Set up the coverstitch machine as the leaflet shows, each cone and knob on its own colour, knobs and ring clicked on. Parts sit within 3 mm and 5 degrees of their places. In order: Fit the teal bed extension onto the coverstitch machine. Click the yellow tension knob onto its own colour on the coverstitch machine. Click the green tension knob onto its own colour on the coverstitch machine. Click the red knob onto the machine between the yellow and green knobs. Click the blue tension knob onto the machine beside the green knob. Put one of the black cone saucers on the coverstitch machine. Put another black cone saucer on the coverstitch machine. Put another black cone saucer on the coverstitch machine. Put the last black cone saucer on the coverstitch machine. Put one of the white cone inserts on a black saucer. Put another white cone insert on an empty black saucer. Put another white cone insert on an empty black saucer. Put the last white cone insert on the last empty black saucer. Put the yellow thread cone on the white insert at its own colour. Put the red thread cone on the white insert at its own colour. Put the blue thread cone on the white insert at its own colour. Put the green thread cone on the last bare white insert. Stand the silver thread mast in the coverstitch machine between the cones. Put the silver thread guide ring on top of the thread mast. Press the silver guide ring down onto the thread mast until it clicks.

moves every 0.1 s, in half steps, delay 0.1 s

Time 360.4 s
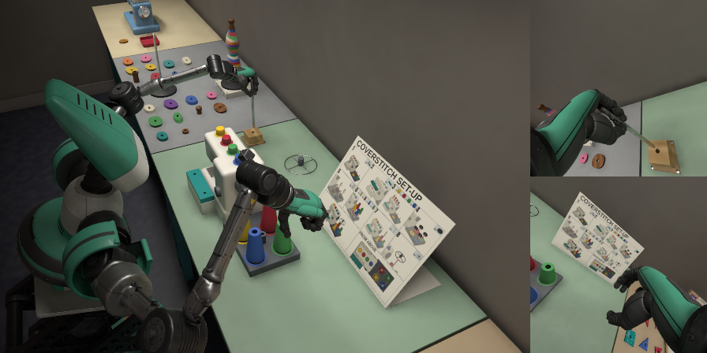C539 R524670415500600501591500541045t515517624i524577626m506577625r490541566l479540559e462679356 L492693617521595523435531431001t516463624i524446625m506447625r490459557l478459552e384679580

Lt500491497i499506498m500505498
Lr500499499
L501498498t500494498i499504499m500504498
L513494482500504500500e505492497
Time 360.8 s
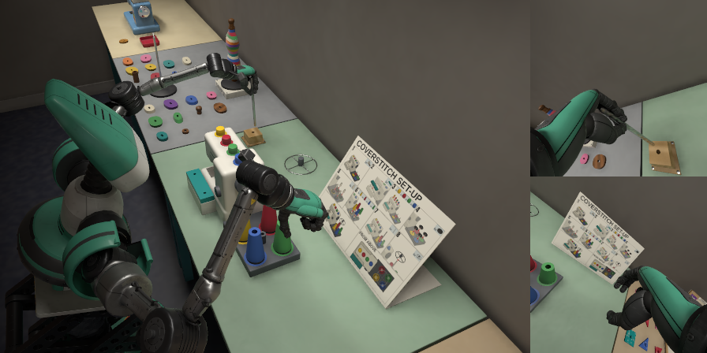C539 R524670415500600501591500541045t515517624i524577626m506577625r490541566l479540559e462679356 L492692617521595523435531431000t516462624i524447625m506447625r490458556l478458551e384679579

L525490464500508500500e518488494
L539486444500512500500r500500501l501501501e526488491
L548486433499516502500e536490488
L559482421499520502500e542486481
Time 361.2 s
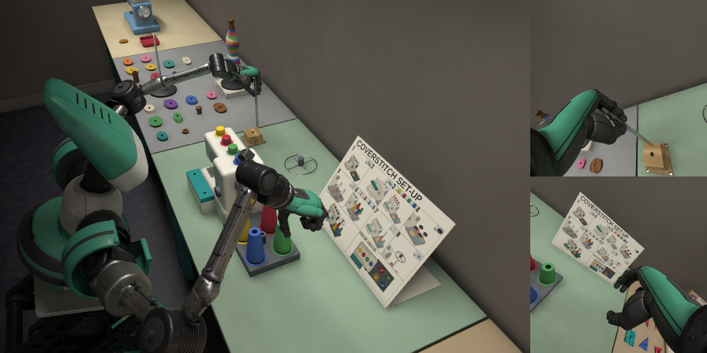C539 R523670415500600501591500541045t515517624i524577626m506577625r490541566l479540559e462679356 L496691612522595522433531433000t516463624i524447626m506447625r490457556l478458551e387678578

L563480412500522500500e546482476
L566480406498522499500e550482474
L567480405498522499500
L566476404498524499500
